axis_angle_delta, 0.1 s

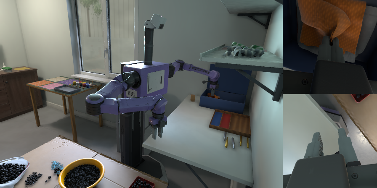R 343 -254 91, 1 0 -100, -32 -95 0, 30. L 319 681 109, -1 26 -97, 16 -95 -26, 3. Base. Camera 841 -969 651, -62 71 -33, 75 66 2

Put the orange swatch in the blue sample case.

right position: 0.0 0.0 0.0
left position: 0.7 -1.0 -1.1; rotation: 0.98 0.19 0.00 3.6; gripper: 0.5
base: 0.0 0.0 0.0
